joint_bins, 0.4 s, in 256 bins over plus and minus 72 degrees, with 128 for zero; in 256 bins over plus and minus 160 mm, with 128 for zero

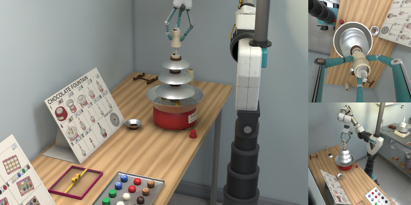R joints 1 132 30 120 -50 85 -114, 338 -238 426, 16 -8 -98, 90 -40 18, 39, tips 0 -25 198, 23 13 199, -22 13 198. Torso joints 388. Base. Camera 104 1889 1078, 14 -90 -42, -99 -16 0

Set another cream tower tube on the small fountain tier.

125 127 126 133 123 122 132 35 128 128 128 128 128 128 127 128 128 128 128 128 128
